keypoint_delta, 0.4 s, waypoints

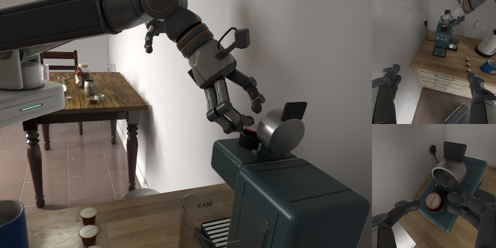R 124 152 455, 66 72 -23, -51 19 -84, 47, tips 0 -33 130, 12 31 130, -12 31 131. L -31 85 838, 41 60 -69, -85 -2 -53, 126, tips 0 75 145, 12 -74 147, -12 -74 147. Camera 423, 2 34 94, 100 -7 0

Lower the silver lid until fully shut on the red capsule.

R487479469527457482542446482t500500500i500500500m500500500 L500500500499500500499500500
